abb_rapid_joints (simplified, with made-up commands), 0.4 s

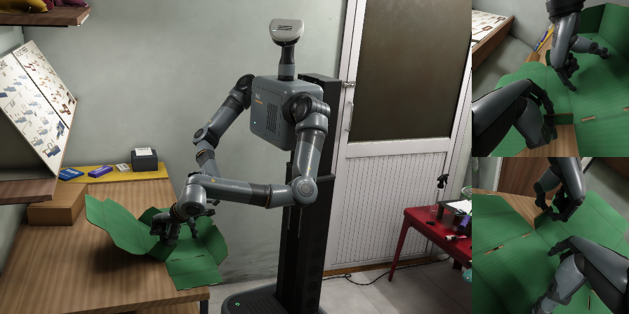R joints 45 9 -77 78 6 -69 81, 529 138 16, 3 2 -100, 99 14 3, 68, tips 17 -14 121, 28 97 126, 6 44 75, -13 41 67. L joints 21 35 -15 89 66 -66 -64, 617 226 68, 28 1 -96, -26 96 -6, 0, tips 16 -31 108, 24 -45 106, 6 -45 63, -14 -43 56. Torso joints 729. Base. Camera 973 1406 807, -43 -84 -34, -89 45 4
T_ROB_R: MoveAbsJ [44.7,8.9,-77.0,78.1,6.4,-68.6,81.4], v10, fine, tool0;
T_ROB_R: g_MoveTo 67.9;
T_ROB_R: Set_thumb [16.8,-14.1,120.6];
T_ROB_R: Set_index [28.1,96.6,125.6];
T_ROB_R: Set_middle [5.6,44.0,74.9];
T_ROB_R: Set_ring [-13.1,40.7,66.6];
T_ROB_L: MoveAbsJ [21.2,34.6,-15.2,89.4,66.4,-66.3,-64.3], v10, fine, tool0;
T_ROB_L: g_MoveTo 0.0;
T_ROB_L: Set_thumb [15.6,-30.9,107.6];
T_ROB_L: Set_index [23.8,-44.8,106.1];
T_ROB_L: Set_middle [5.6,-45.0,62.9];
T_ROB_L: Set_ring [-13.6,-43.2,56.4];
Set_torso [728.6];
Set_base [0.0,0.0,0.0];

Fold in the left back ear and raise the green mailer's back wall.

T_ROB_R: MoveAbsJ [44.6,7.6,-77.9,74.4,6.7,-67.3,81.8], v40, fine, tool0;
T_ROB_R: g_MoveTo 53.2;
T_ROB_R: Set_thumb [21.0,-8.7,122.2];
T_ROB_R: Set_index [27.1,90.4,126.6];
T_ROB_R: Set_middle [5.6,44.0,75.3];
T_ROB_R: Set_ring [-13.1,40.7,66.7];
T_ROB_L: MoveAbsJ [10.4,34.4,-14.8,101.2,57.1,-58.9,-58.7], v150, fine, tool0;
T_ROB_L: Set_thumb [20.5,-42.0,101.5];
T_ROB_L: Set_index [22.8,-31.7,94.7];
T_ROB_L: Set_middle [5.6,-45.0,62.8];
T_ROB_L: Set_ring [-13.5,-43.2,56.4];
Set_torso [727.4];
Set_base [-0.1,0.0,0.0];
